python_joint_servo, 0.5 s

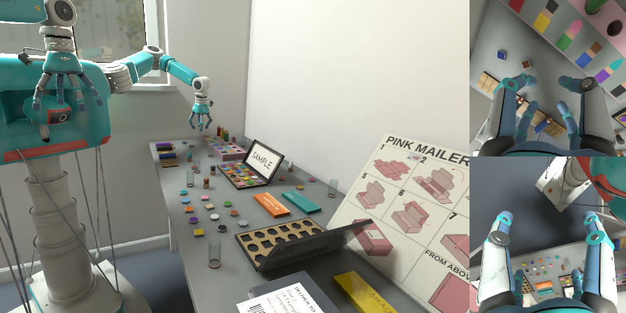R joints 111 25 -63 105 112 -96 16, 288 26 306, 0 0 -100, 0 100 0, 126, tips 0 -73 123, 72 0 123, 0 72 123, -72 0 123. L joints 84 141 -111 116 -85 72 42, 129 643 129, -12 5 -99, 59 81 -3, 49, tips 0 31 123, 31 0 123, 0 -32 123, -32 0 123. Torso joints 387. Base. Camera 1032 -211 402, -58 74 -33, 78 63 4
right.servo_j([1.934, 0.440, -1.092, 1.830, 1.958, -1.675, 0.284])
right.gripper.move(0.126)
right.move_thumb(0.000, -0.073, 0.123)
right.move_index(0.072, 0.000, 0.123)
right.move_middle(0.000, 0.072, 0.123)
right.move_ring(-0.072, 0.000, 0.123)
left.servo_j([1.472, 2.457, -1.936, 2.017, -1.476, 1.260, 0.725])
left.gripper.move(0.049)
left.move_thumb(0.000, 0.031, 0.123)
left.move_index(0.031, 0.000, 0.123)
left.move_middle(0.000, -0.032, 0.123)
left.move_ring(-0.032, 0.000, 0.123)
torso.move(0.387)
base.move(0.000, 0.000, 0.000)

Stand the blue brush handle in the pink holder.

right.servo_j([1.935, 0.440, -1.091, 1.830, 1.958, -1.675, 0.285])
left.servo_j([1.364, 2.445, -1.908, 2.377, -1.358, 1.132, 0.472])
left.move_index(0.032, 0.000, 0.123)
left.move_ring(-0.031, 0.000, 0.123)
